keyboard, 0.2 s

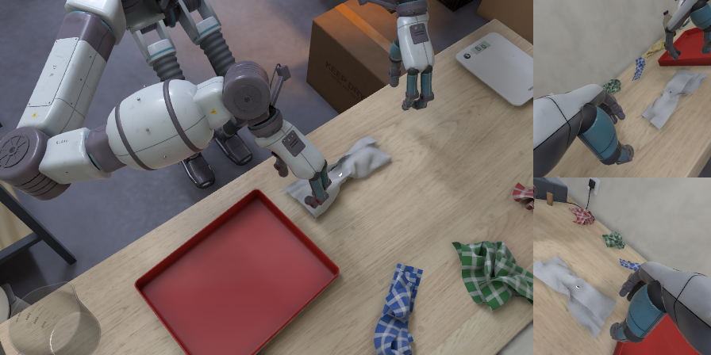R 66 839 475, 0 100 1, 75 1 -66, 61, tips 21 17 153, 30 98 155, 6 99 155. L 310 819 702, 3 99 -12, -28 12 95, 58, tips 21 -19 153, 30 -96 154, 6 -97 154. Base. Camera 1790, 0 87 50, 100 0 0

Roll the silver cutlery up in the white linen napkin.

R> d9 f3 w3 i1 q1 L> a10 f5 s18 i1 j1 x6 thumb 0 -1 0 index 0 3 0 middle 0 3 0
